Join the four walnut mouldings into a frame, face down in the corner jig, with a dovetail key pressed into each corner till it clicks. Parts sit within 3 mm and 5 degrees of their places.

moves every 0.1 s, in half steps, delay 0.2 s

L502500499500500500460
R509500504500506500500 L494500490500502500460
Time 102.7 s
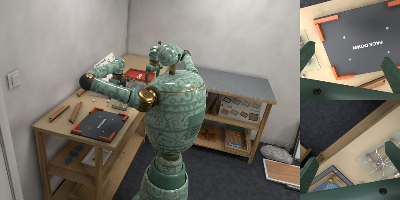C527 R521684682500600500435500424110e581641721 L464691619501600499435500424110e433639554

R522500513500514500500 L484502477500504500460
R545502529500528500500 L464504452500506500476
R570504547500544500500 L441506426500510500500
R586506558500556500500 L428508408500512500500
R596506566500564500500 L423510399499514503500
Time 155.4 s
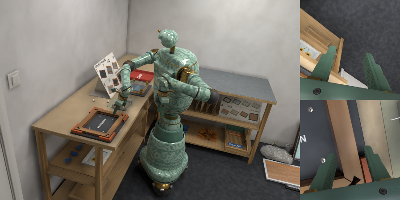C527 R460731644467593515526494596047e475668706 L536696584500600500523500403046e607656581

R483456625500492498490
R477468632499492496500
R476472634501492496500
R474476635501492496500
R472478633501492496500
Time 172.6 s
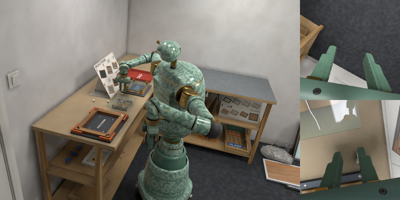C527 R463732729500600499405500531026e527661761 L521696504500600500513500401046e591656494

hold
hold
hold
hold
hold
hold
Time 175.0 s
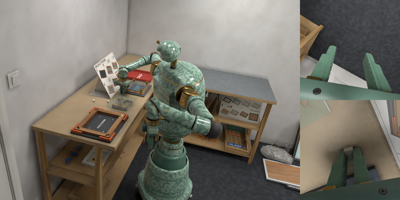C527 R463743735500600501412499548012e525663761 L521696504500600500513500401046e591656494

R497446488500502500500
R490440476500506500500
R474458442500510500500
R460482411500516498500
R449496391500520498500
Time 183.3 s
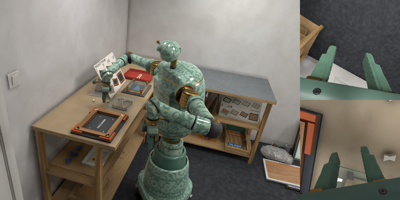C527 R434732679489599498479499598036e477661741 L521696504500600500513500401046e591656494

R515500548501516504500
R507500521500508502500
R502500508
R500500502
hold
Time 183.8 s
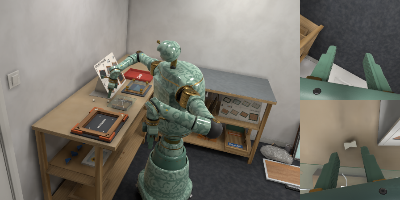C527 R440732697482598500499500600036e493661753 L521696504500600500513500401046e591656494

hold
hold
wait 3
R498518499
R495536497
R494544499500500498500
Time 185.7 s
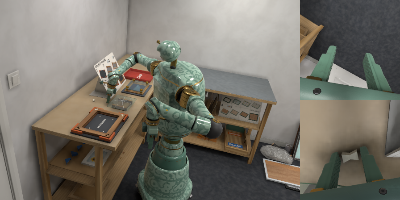C527 R438743697483599500499499600023e489663750 L521696504500600500513500401046e591656494

R502492500
R504476499
R505456497
R507440488500498500500
R500446465500496500500
R486468433502490500500
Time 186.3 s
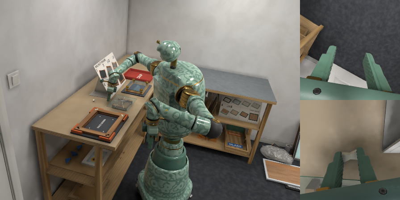C527 R439738697483598500499500600023e491662751 L521696504500600500513500401046e591656494

R473488404502486500500e416492442
R466496385500484500500
R463496377500484502500
R464498377500484500500
R464498375498482500500
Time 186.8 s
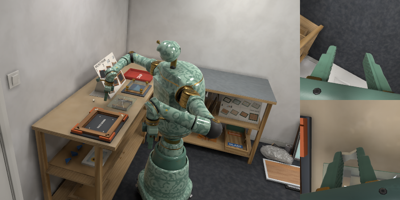C527 R434731677483599499489499599023e476660740 L521696504500600500513500401046e591656494

R464500375498482500500
R464500375498484500500
R462498375499484502500
R462498375499482502500
R464500375498482500500
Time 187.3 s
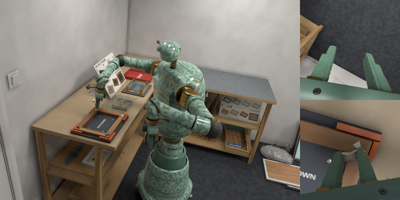C527 R424731644484599497474498597023e457661712 L521696504500600500513500401046e591656494

R464500375498482500500
R462500375497482503500
R463502377497484503500
R464506383499484502500
R471512402499486502500
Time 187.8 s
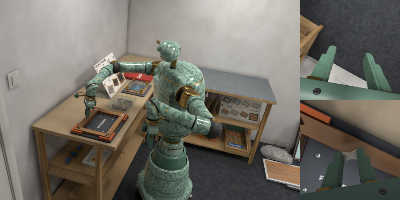C527 R414731610484599494459499591023e451663678 L521696504500600500513500401046e590656494

R480514433499492502500
R487510464499496502500
R493506487
hold
hold
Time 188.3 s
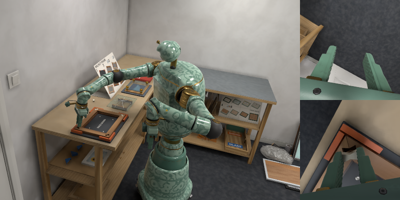C527 R407733588485599493450499587023e459667649 L521696504500600500513500401046e591656494

hold
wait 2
R503500503
hold
R500498502
hold
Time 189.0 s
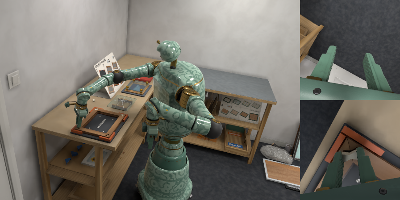C527 R407734588484598492450499586023e460667649 L521696504500600500513500401046e591656494

hold
R500504500
R500508500
R500508500
R500506500
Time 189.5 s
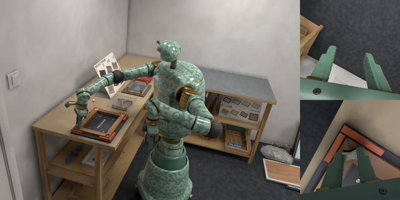C527 R407734588484598492450499587023e460667649 L521696504500600500513500401046e591656494

R500506502
R500508502
R500510500
R502510500
hold
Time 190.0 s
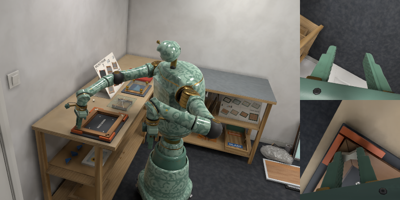C527 R407736588484598492450499586023e460669648 L521696504500600500513500401046e591656494

R500506502
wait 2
R500502502
R500500500500500498510
R500500500500500498507
hold
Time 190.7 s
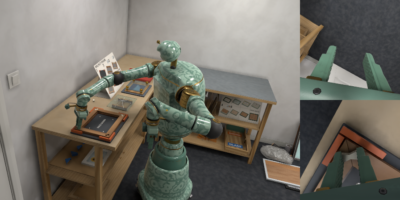C527 R407737588484598492450499587023e460669648 L521696504500600500513500401046e591656494

hold
R502498501
R502492501
R498486500
R493484496
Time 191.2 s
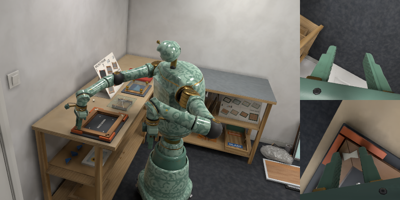C527 R407737588485599492450499586030e461669647 L521696504500600500513500401046e591656494

R490488492
R493494496
R498498499
hold
R500500500500498500470
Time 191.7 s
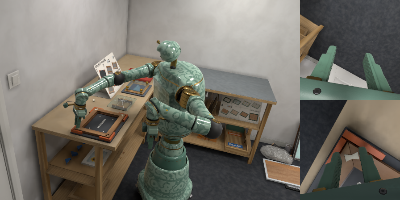C527 R405734587485599492450499587030e462668644 L521696504500600500513500401046e591656494

hold
hold
hold
hold
R502506501
R502514501
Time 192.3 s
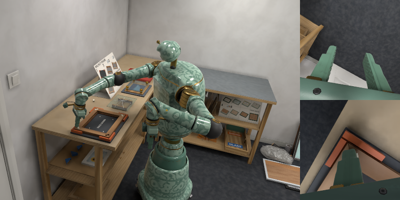C527 R405734587485599492449499586000e463668643 L521696504500600500513500401046e591656494

R500518500
R500516500
R500516500
R500520500
hold
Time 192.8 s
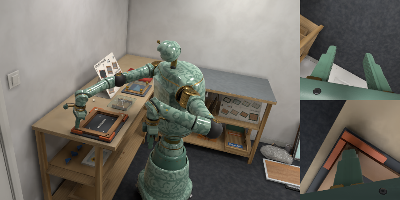C527 R405737587485599492449499586000e464670642 L521696504500600500513500401046e591656494

hold
R501504504
R501488512500502500500
R492476537502504500500
R483466566501506498536
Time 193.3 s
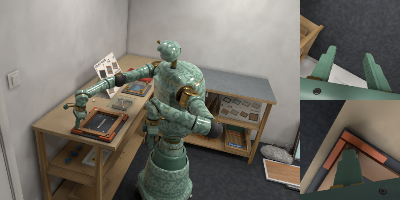C527 R405737587485599492449499586000e464670642 L521696504500600500513500401046e591656494

R474478597501510496500
R465492619501512496500
R468500631503514495500
R474498632502514493500
R484498631502514493500
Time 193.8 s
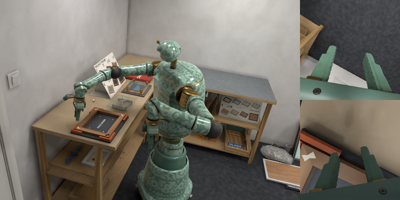C527 R399732610487599495457499590036e454665664 L521696504500600500513500401046e591656494

R490498630502514493500
R498500630502514493500
R504500629502514493500
R512500629502514493500
R520498629502514493500
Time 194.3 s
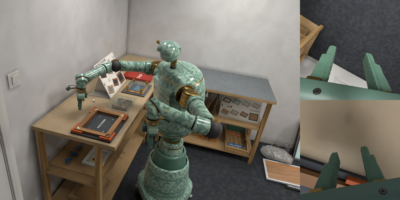C527 R396732645492600498469499595036e452663692 L521696504500600500513500401046e591656494

R531500628502514493500
R536500627502512493500
R541500622502512493500
R543500613501512494500
R535500584501510496500
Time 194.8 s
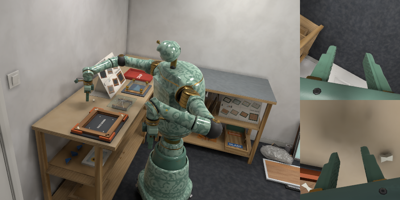C527 R403732679497600501481499598036e460661719 L521696504500600500513500401046e591656494

R525500554501506498500
R512500526
hold
hold
hold
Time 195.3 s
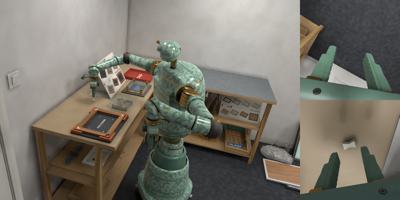C527 R410732696499600501487499599036e470661733 L521696504500600500513500401046e591656494

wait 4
R500516498500502498500
R501534498
R502542500
R500540500
R500532500
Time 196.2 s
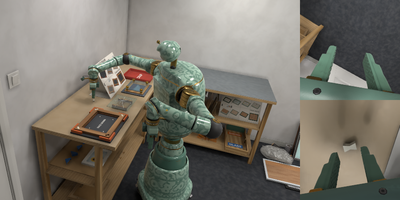C527 R410736695500600501488499599036e469662732 L521696504500600500513500401046e591656494

R500524500
R500512500
hold
hold
R502498500500500500464
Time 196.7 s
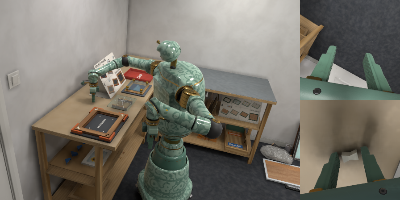C527 R410744695500600501488499599036e468665731 L521696504500600500513500401046e591656494

hold
hold
hold
R500496502
R500484502
R502466500
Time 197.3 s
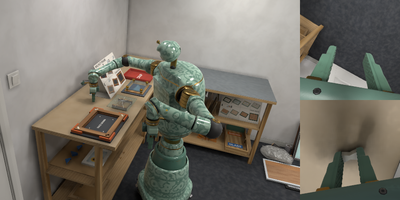C527 R410744695500600501488499599023e468665731 L521696504500600500513500401046e591656494

R504448491500502500500
R509438479500506500500
R521454450500514500500
R532476420500522498500
R541492398500528498500
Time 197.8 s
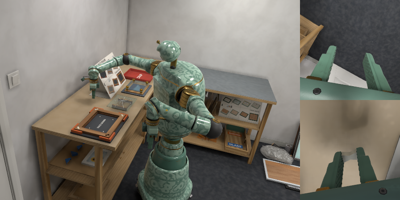C527 R410734693500600501490499599023e469661733 L521696504500600500513500401046e591656494

R546498384500532500500e469500456
R548500382500534500500
R549498379500534500500
R549500379500534498500
R547500380498534500500
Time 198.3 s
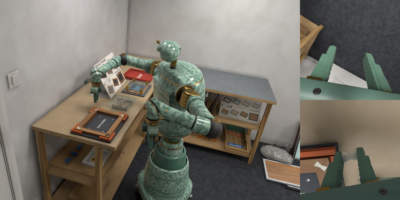C527 R421731666500600501516499599023e462661723 L521696504500600500513500401046e591656494

R547500380498534500500
R547498380500534500500
R549498379500534500500
R547500380498534500500
R547500380498534500500
